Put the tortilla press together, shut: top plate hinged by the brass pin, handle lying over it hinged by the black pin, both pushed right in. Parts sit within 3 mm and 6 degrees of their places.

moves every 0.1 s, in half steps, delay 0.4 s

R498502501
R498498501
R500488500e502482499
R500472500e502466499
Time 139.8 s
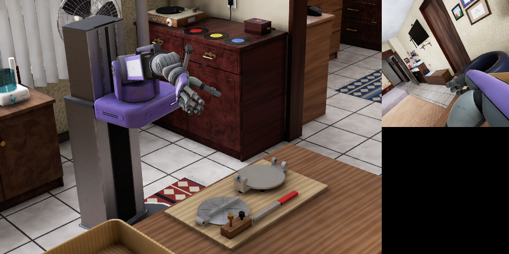C524 R506665652583536456456493411093t515490622i521603619m504605623r487605619l472601598e468661722

R500458500e503452500
R498450501e500446500
R498452501e500448500
R498460501e500456500
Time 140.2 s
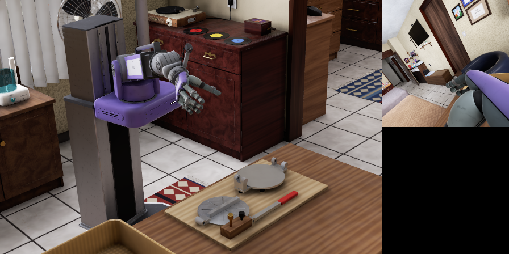C524 R506663652583536456456493411093t515490622i521603619m504605623r487605619l472601598e468660722

R498470501e500464500
R498468501e500462500
R500460500e502454499
R500454500e502448499
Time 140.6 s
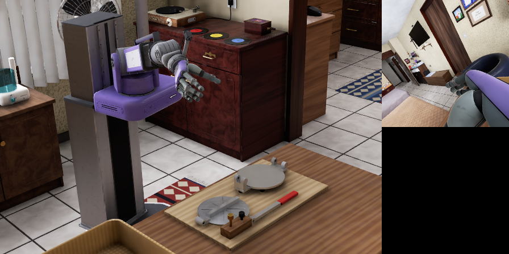C524 R506653652583536456456493411093t515490622i521603619m504605623r487605619l472601598e468651722

R500452503e500446500
R500452503e500448500
R498456501e500450500
R500456500e500450497
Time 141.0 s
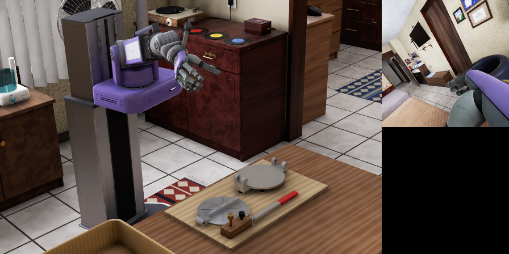C524 R506646652583536456456493411093t515490622i521603619m504605623r487605619l472601598e468644722

R498456501e500450500
R498462501e500456500
R498476501e501468502
hold
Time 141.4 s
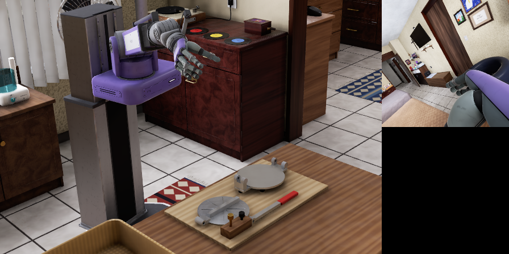C524 R506636652583536456456493411093t515490622i521603619m504605623r487605619l472601598e468634722

hold
hold
hold
hold
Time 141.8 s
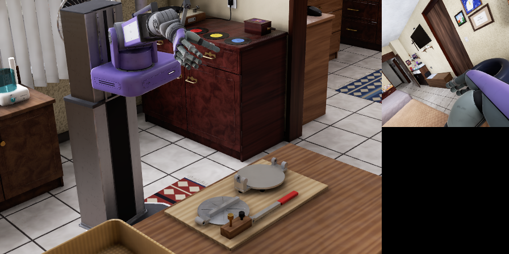C524 R506629652583536456456493411093t515490622i521603619m504605623r487605619l472601598e468626722

B501497500
B502488500
B504475500
B505462500
B507451499
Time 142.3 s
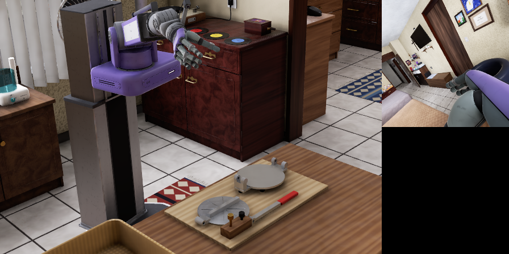C524 R506630652583536456456493411093t515490622i521603619m504605623r487605619l472601598e468626722

B508444499
B509439499
B510434500
B510434500
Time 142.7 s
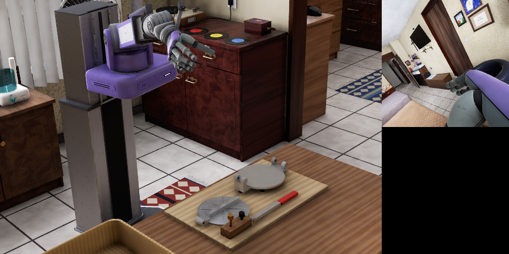C524 R500629642582536456456493411093t515490622i521603619m504605623r487605619l472601598e463626714

B510435499
B509440499
B507447499
B506457500
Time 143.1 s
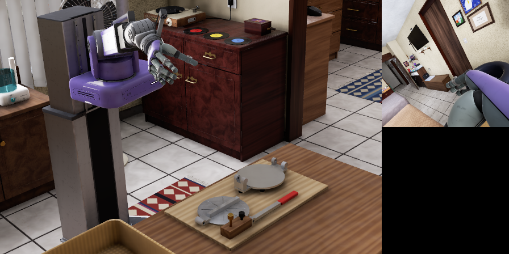C524 R488629619582536456456493411093t515490622i521603619m504605623r487605619l472601598e451626691

B505469500
B503481500
hold
hold
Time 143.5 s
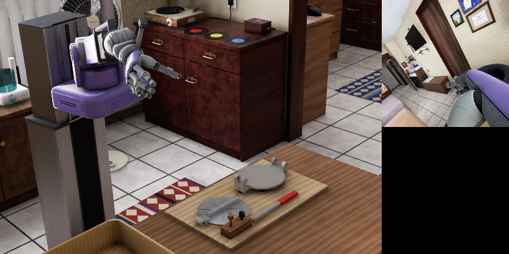C524 R475630596582536456455493411093t515490622i521603619m504605623r487605619l472601598e439626669

hold
hold
hold
hold
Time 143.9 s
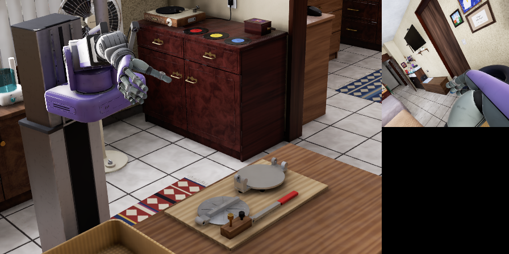C524 R472630591582536456455493411093t515490622i521603619m504605623r487605619l472601598e435626661

hold
hold
hold
Ri501500500r500490503l500497501
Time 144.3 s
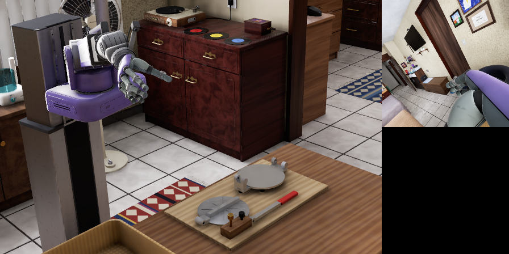C524 R472629591582536456455493411093t515490622i521603619m504605623r487605619l472601598e435626661

Ri502500500m501500500r500466500l501481506
Ri502500500m502500500r502439482l505453501
Rm502500500r503440460l509440479
Rr505466464l509453468
Rr503488479l506479476
Rr500497494l502495490
Rt500501500m500499500r500498493l502499494
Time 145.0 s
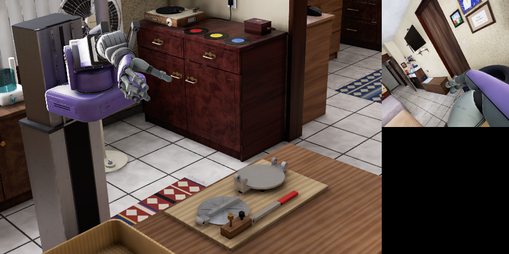C524 R472629591582536456455493411093t515490622i523603619m505605623r486568619l473579605e435626661

R502512506500498503500t500504500i500497501m500496500
R509526514501496507500t500508500i500493502m500493500
R518548529503492516500t500510500i500491503m500490500
R527568540502488524500t500511500i500493502m500489500
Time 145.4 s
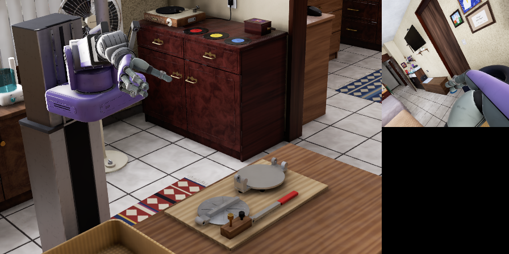C524 R472629591582536456455493411093t515490622i523603619m506605623r491533584l481534576e435626661

R533584550503484529500t500511500i500493502m500489500
R535590552503482529500t500511500i500492501m500489500
R536592553503480532500t500509500i500491501m500489500
R535590552501480530500t500507500i500490500m500489500
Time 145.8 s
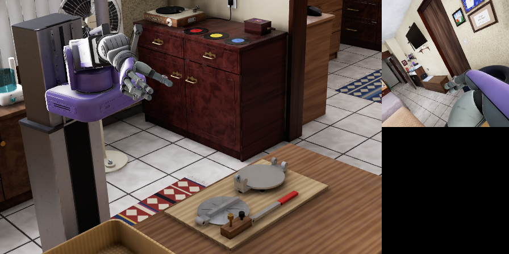C524 R474634594582540458458491410085t515498622i523597621m506598623r491532578l482533571e435628663

R536590551501480530500t500505500i500490500m500489500
R536592551501480530500t500505500i500489500m500495500
R536592551501480530500t500505500i500495500m500495500
R535592552501478530500t500507500i500495500
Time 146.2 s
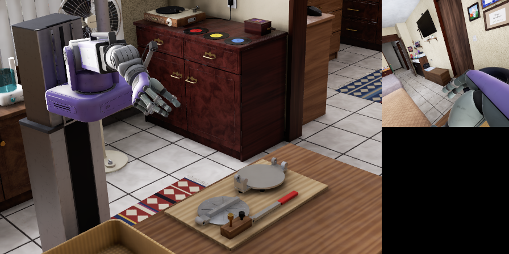C524 R481652604576557468471485405060t515511622i523587623m506584623r491532578l482533571e439638669

R535592552501476530500t500502499i500496500m500495499r500499499l501500499
R536594551501476530500t500496500i501500500m500499500l501500500
R535594549500476528500t500498500i500499500m500501500
R536594551500476528500t500503500
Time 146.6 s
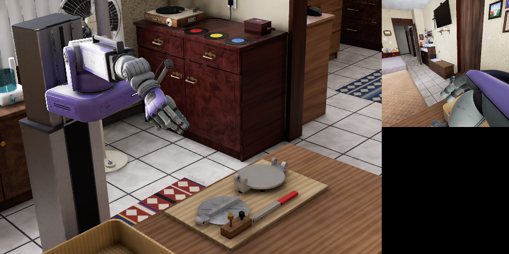C524 R488671615566571478488481403042t515518622i523575623m506574623r491532578l482533571e444647675

R535594549500476528500t501513497i499494499m500495498r500500499l501500499
R535594549500474528500t500501500i500499500m501500500r500500499l501500500
R535596549500472528500t499500500i500502500m500502500r500501500l500500501
R535596549499472527500t499497501i501503500m500503501r500500501l500500501
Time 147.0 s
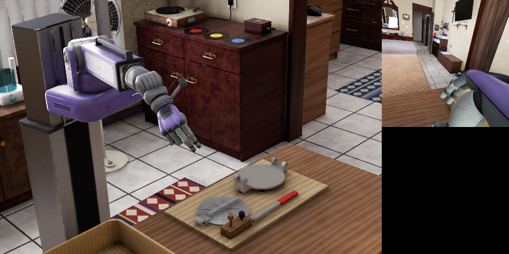C524 R495690625553584488508481402040t515518622i524573623m506571623r491531578l482532570e450657679

R534596547499472527500r500499500
R534598547499472527500r500500499
R532600546499472527500r500500499
R531600544499472527500
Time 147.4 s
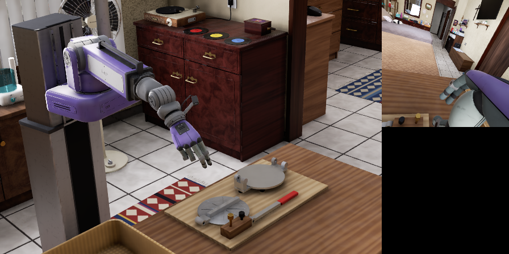C524 R502709635537593495528484406033t515523621i523571623m506571622r491531578l482532570e457668683

R530600540499470524500
R526598535499470524500
R520584528498476520500
R512560518499484514500
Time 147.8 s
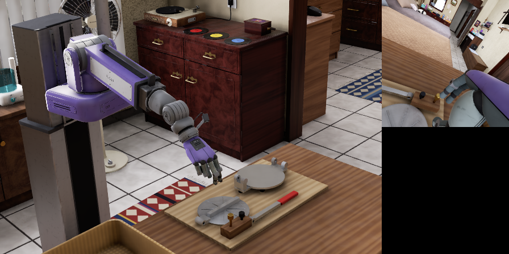C524 R508729645520598499548489413035t515523622i524572623m506572623r491531578l481532571e465680686

R506534511501490507500
hold
hold
hold
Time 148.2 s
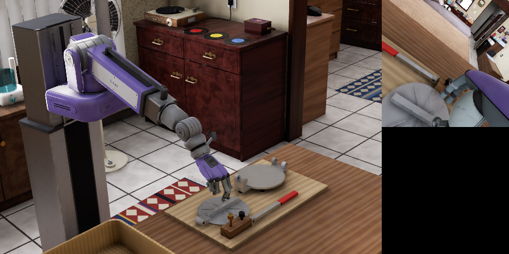C524 R513748652503600500565498424035t515523622i524572623m506572623r491531578l481532571e473693688

hold
hold
R497502500
hold
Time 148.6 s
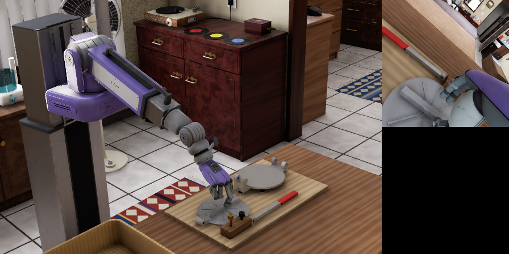C524 R514752653500600500569500427035t515523622i524572623m506572623r491531578l481532571e475695688

hold
R497512500i500502500
R494522499t500504500i500499500m500496500
R494530499i500497500m500495500
R497532500t500504500m500495500
R497530500t500504500m500495500
R497520500i500498500m500495500
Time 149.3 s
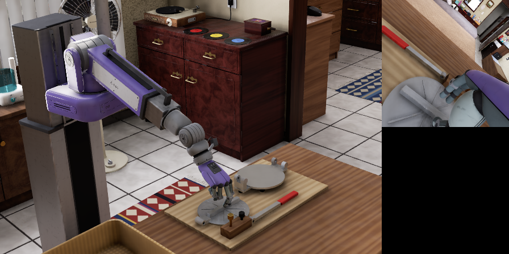C524 R513754653500600500569500427035t515523622i524573623m506572623r491531578l481532571e475696688

R497510500t500503500m500495500
Rt500504500i500498500m500495500
Ri500498500m500496500
Rt500504500i500498500m500496500
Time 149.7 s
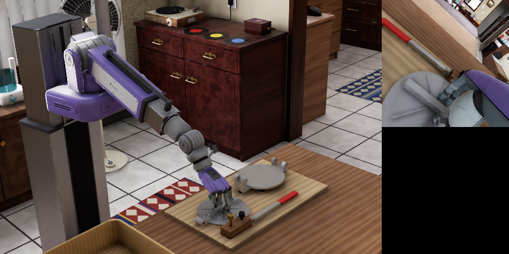C524 R513759653500600500569500427025t515528622i524570623m506565623r491531578l481532571e475701687

Rt500504500i500498500m500501500
Rt500504500i500498500m500500499
Rt500505500i500498500
Ri500498500m500499500
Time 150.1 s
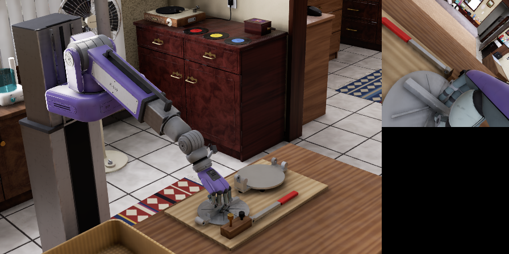C524 R513759653500600500569500427019t515530622i524567623m506561623r491531578l481532571e474701687

Rt500505500i500498500m500499500
Rt501505500i500497500
Rt501506499m500499499
Rt501507500i500497500
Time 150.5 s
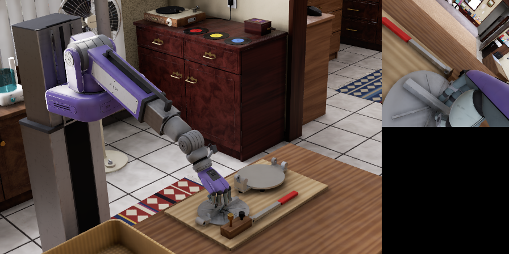C524 R513759653500600500569500427017t514532622i524565623m506562623r491531578l481532571e475701687

Rt501507499i500499500
Rt501507499i499502500m500499500
Rt501508499
R502508499
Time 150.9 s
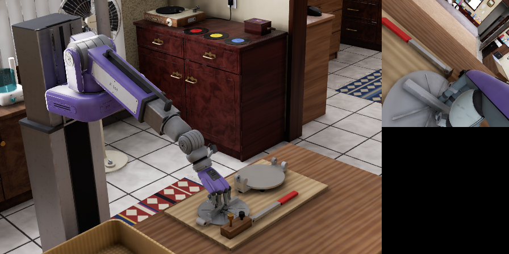C524 R513759653500600500569500427015t514533623i524563623m506563623r491531578l481532571e475701687

R502506499t501508499
Rt502511496i500494499m500494498l501500500
R499506498t504526486i498485496m499485493r500499496l501500497
Rt507540474i497478493m498477488l502499496
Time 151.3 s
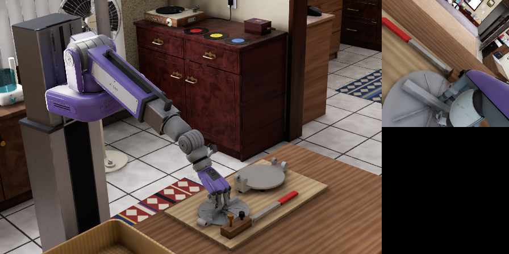C524 R513759653500600500569501427014t514536623i523564623m507564624r491531578l481532571e475701687

R499504498t508543469i496476491m498475486r500499496
Rt508542470r500499496l502500496
Rm496475487r500499496l502499496
Ri489479492r500499496l501499496
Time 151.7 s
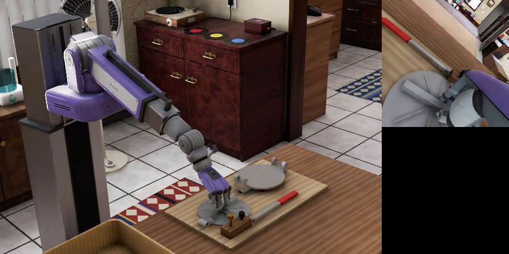C524 R513759653500600500569500427009t514539622i523561623m507563623r491531576l482532569e475701687

Rt509542470r500496495l501500497
hold
hold
Rt511542470r500499499
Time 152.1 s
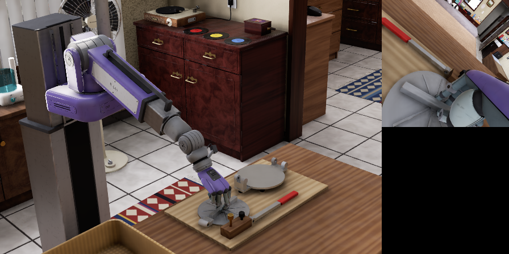C524 R513759653500600500568500427007t513539622i531559622m506563623r492530572l483531563e475701687

hold
hold
hold
hold
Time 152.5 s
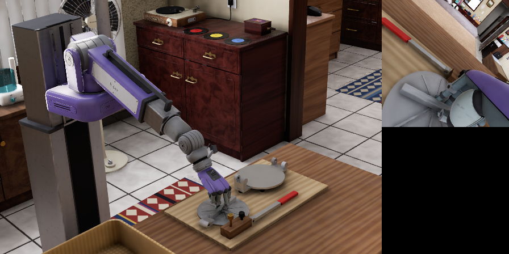C524 R513759653500600500569500427007t512539622i531558622m506563623r492526569l484531561e474701687

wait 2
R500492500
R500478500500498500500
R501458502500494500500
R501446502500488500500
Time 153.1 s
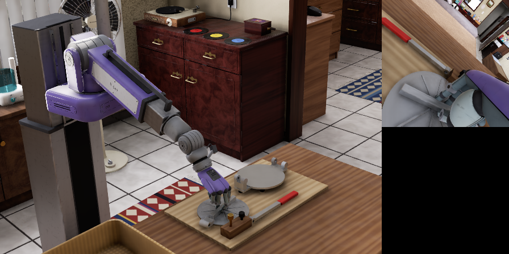C524 R513759653500600500569500427007t512539622i531558622m506563623r492526569l484531561e474701687

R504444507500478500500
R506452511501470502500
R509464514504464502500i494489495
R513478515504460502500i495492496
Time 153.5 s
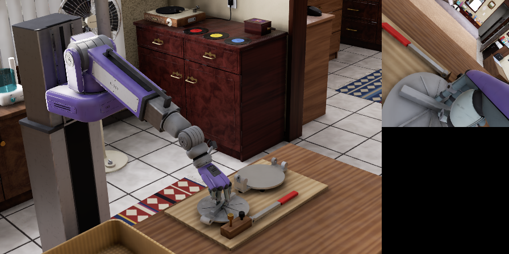C524 R513754653500600500571500429007t511539622i531558622m506564623r492526569l484531561e474698687

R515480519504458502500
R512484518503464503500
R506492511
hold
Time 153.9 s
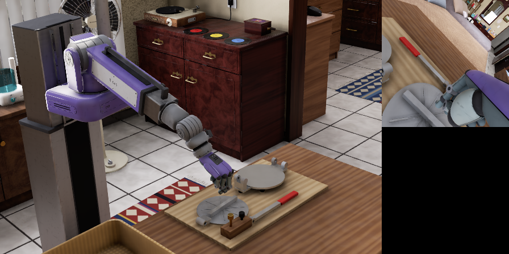C524 R515745656498600501584502446000t516560612i526548619m505546616r492526569l484531561e473690685

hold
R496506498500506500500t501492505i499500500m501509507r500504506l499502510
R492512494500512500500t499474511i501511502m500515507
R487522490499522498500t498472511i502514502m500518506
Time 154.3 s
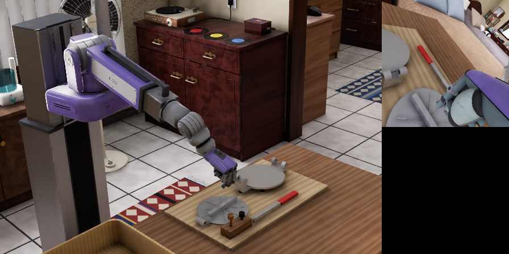C524 R517742659496600502593504463000t515560611i524549619m505546615r492526569l484531561e475686682

R483530486497532500500t498469509i501516502m500522505r499501502
R483538486496536498500t497466509i502518503m500522506r499501502l500500502
R484538487496534495500t497463510i503520504m499524507
R488532492496526495500t496463510m499525508
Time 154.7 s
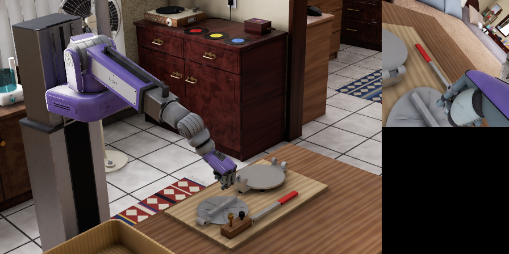C524 R516744658496600502591504458000t516558613i524552620m505547617r492530576l483532568e475687683

R492524496497518497500t497478504i500509501m500515504
R496514498499510498500t500494500m501504501
R497506500499504498500i498500500
Rt501500500
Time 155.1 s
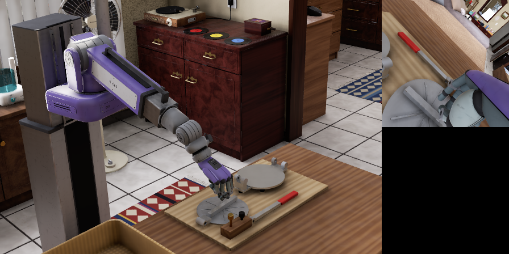C524 R513751655499600501579501438019t514534621i527569622m504565621r491531579l482532570e473693686

Rt501500500i499499500
Rm501499500
R499506498t501503500i499498500m501497500
R499514498t501505500i499496500m501495500
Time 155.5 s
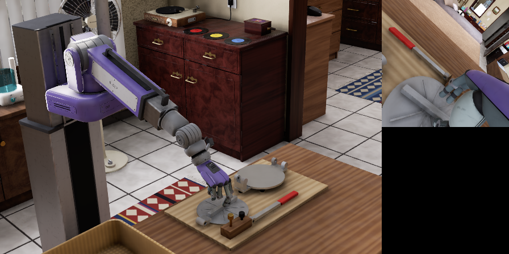C524 R513753654500600500575500433036t513522622i525573623m505573623r491531579l482532570e473696687

R499522498i499496500m500495500
R498528501501500502500t501504500i500496500m500495500
R498528501t501504500i500496500m500495500
R500522500i500496500m500495500
R499512498t500504500i500496500m500495500
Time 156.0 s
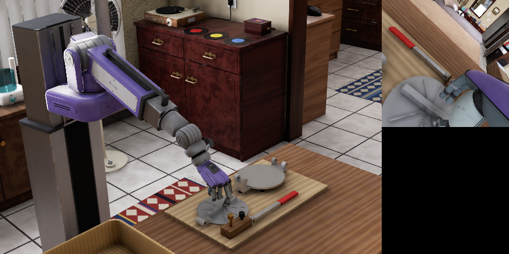C524 R513754654500600500575500433031t514525622i524571623m506570623r491531579l482532570e473697687

Rt500504500i500496500m500495500
Rt500504500i500496499m500495500
R498504501t500504500i500496499m500495500
R498504501t500504500m500500499
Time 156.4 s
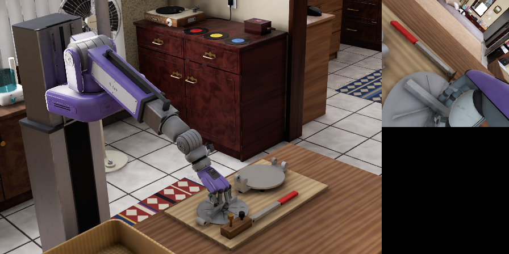C524 R513759654500600500575501433021t515529622i524566623m506564623r491531579l482532570e473701687

Rt500499500i500499500m500501499
Rt500506498i499501500m500495498r500500499
Rt502518493i498494499m499487496r500499496l501500497
Rt504529486i498488496m499482492l501499496
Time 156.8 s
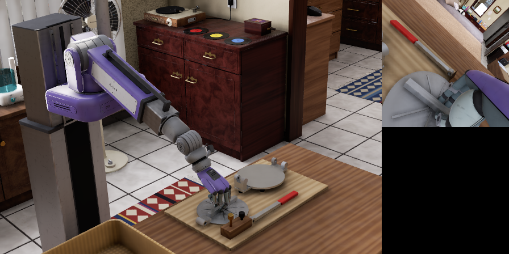C524 R513759654500600500575500433012t515533622i524561622m506559623r491531579l482532570e473701687

Rt505531484i498486495m499481491r500499496l502499496
Ri498486495m498480490r500499496l502499496
Rr500499496l502500496
Rr500499496l501499496
Rt504530484r500499496l501499496
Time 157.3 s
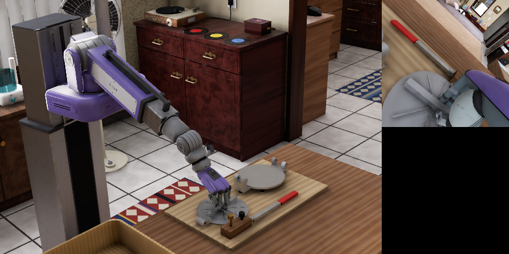C524 R513759654500600500575500434009t515536621i523560622m507559623r491530576l482532568e473701687

Rr500499496l500499496
Rt503530484r500497497
hold
hold
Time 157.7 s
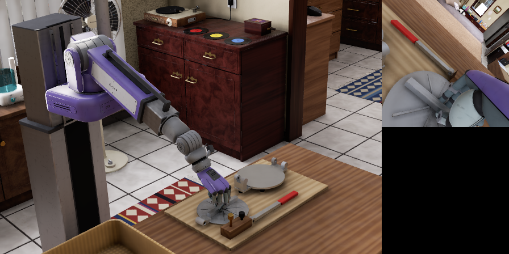C524 R513759654500600500575500434008t516536621i523559622m505559623r491529572l484531563e473701687

hold
hold
hold
hold
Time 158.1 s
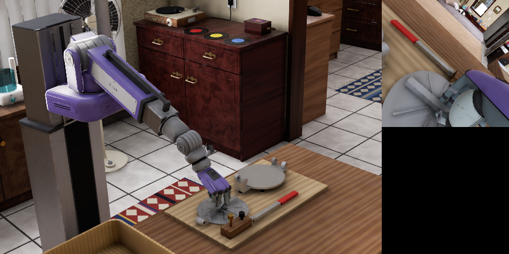C524 R513759654500600500575500434008t516536621i523560622m506559623r492527569l483530559e473701687

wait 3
R500492500
R500478500
R500458500500496500500
R498446501500488500500
R501444504501478502500
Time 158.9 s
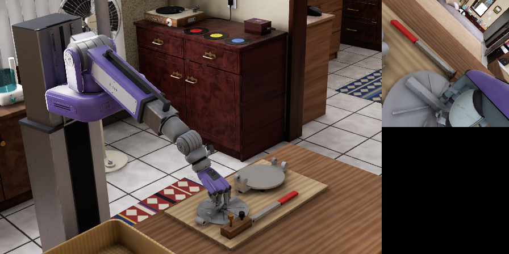C524 R513759654500600500575500433008t516536621i523560622m506559623r492526569l483530558e473701687

R504452507503468500500
R506462508503462500500
R506468511504460502500
R511472514504458502500
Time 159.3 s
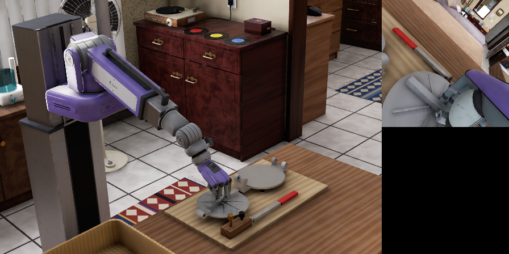C524 R513751655499600500578501437008t516536621i523560622m506558623r492526569l483530558e473696686

R512474518504458502500
R514478520504458502500
R515478521504458502500
R518482522504460502500
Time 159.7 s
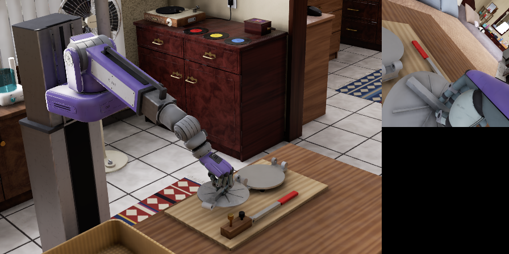C524 R514744657497600502591503460008t516536621i523560622m506558623r492526569l483530558e472689682

R519484523503460503500
R517486524503458503500
R519488526503458503500
R519492526503458503500
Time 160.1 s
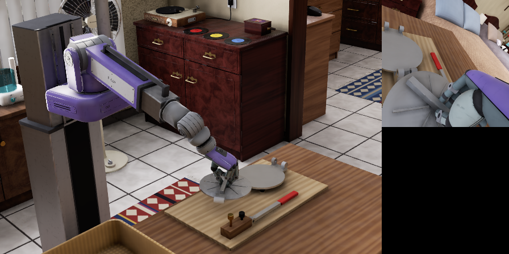C524 R518740661495600503599505488008t516536621i523560622m506558623r492526569l483530558e475685678

R520492528503458503500
R520492528502458506500
R520492528501460504500
R520494528501460504500
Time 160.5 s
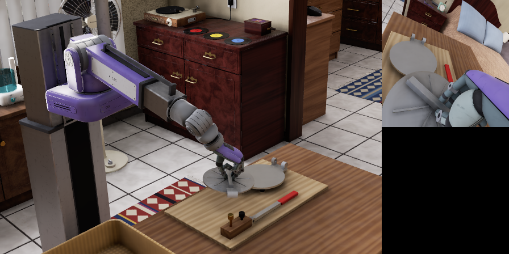C524 R522738666492600502598508517008t516536621i523560622m506558623r492526569l483530558e481682674

R517496527501460504500
R519498526501458504500
R520498528501458504500
R520498528501458504500
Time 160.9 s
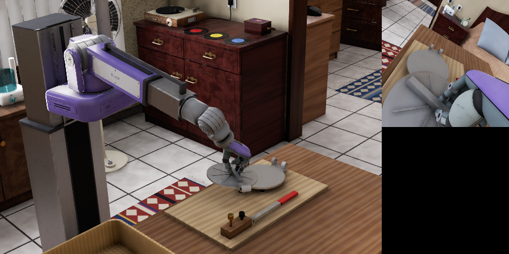C524 R526736671489599500589510545008t517536621i523560622m506558623r492526569l483530558e490681673

R520498530500458503500
R520498528500460503500
R520498528498460504500
R519500526498460504500
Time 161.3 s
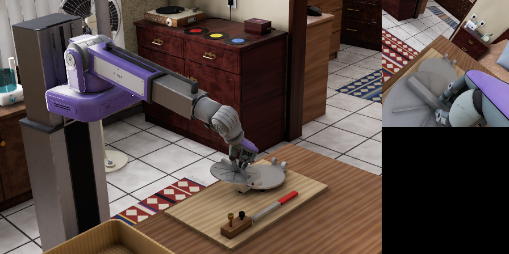C524 R530736676486599496572513568008t517536621i523560622m506558623r492526569l484530558e499681673

R518500529498458504500
R518500529498458504500
R518500529498458504500
R517502527497460503500
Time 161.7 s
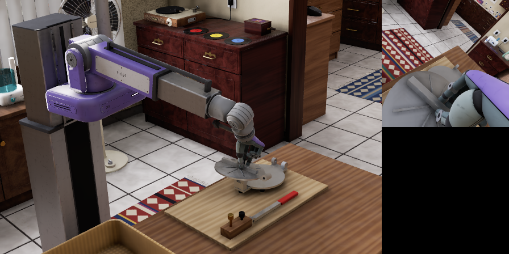C524 R534737682485598491549515586008t517536621i523560622m506558623r492526569l483530558e510681675

R517502527497460503500
R518502529497458503500
R517502527497458503500
R517504527497458503500
